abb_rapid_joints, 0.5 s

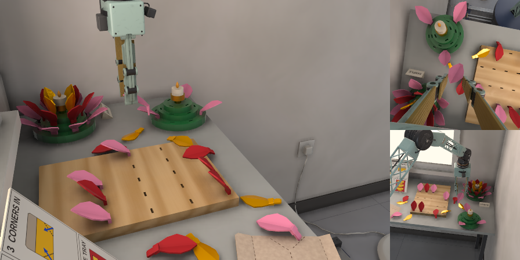R joints -3 45 80 -1 53 141, 939 41 149, 3 -2 -100, -67 74 -3, 49. Torso joints 28. Base. Camera 465 843 506, 29 -84 -46, -94 -33 0
MoveAbsJ [-3.0,45.0,80.4,-1.5,53.1,141.4], vmax, fine, tool0;
g_MoveTo 49.3;
Set_torso [28.0];
Set_base [0.0,0.0,0.0];

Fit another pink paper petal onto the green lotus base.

MoveAbsJ [2.6,46.0,79.2,-8.3,48.4,151.4], vmax, fine, tool0;
g_MoveTo 49.1;
